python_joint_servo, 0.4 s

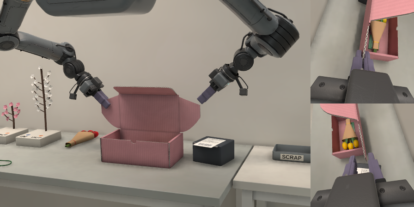R joints 22 43 -32 90 -73 1 15, 433 -169 235, 0 72 -69, 100 1 1, 28. L joints 24 51 -42 82 -65 12 9, 430 238 198, 2 -72 -70, -100 -2 -1, 6. Torso joints 700. Base. Camera -1054 -613 486, 91 39 -17, 39 -92 -3
right.servo_j([0.386, 0.747, -0.565, 1.569, -1.266, 0.016, 0.264])
right.gripper.move(0.028)
left.servo_j([0.425, 0.884, -0.730, 1.439, -1.134, 0.204, 0.155])
left.gripper.move(0.006)
torso.move(0.700)
base.move(0.000, 0.000, 0.000)

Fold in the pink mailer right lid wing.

right.servo_j([0.403, 0.714, -0.592, 1.529, -1.253, 0.000, 0.232])
left.servo_j([0.426, 0.885, -0.730, 1.440, -1.135, 0.203, 0.155])
left.gripper.move(0.004)
